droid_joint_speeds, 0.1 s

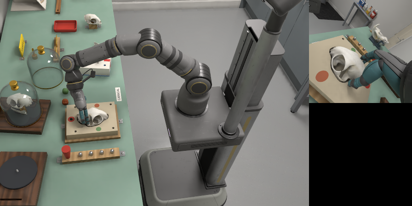R joints 10 45 1 73 37 79 -116, 520 28 63, -6 3 -100, -8 100 4, 64, tips 13 2 104, 20 80 106, 5 77 105. Torso joints 497. Base. Camera 456 855 1079, -17 -64 -75, -98 17 8

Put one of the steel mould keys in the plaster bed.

[0.01, -0.18, 0.00, 0.14, 0.04, -0.08, 0.03, 0.21, 0.000, 0.000, 0.000, 0.000, 0.000, 0.000, 0.000, 0.000, 0.000, 0.001, 0.000, 0.000, 0.00]
